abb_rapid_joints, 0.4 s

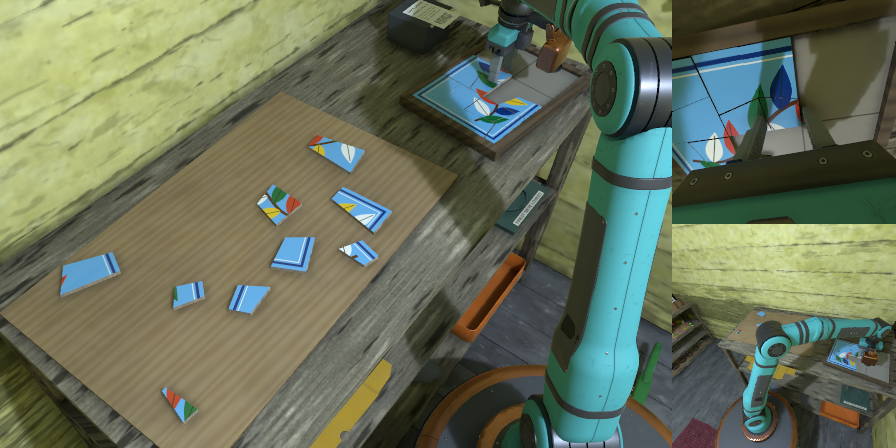R joints 42 17 91 0 72 134, 622 -508 39, 0 0 -100, 7 -100 0, 51. Camera 51 563 856, 47 -46 -76, -70 -72 0
MoveAbsJ [42.2,17.1,91.0,0.1,71.6,133.9], vmax, fine, tool0;
g_MoveTo 51.2;

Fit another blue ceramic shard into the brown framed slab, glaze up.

MoveAbsJ [42.2,16.5,89.3,0.1,73.9,133.9], vmax, fine, tool0;
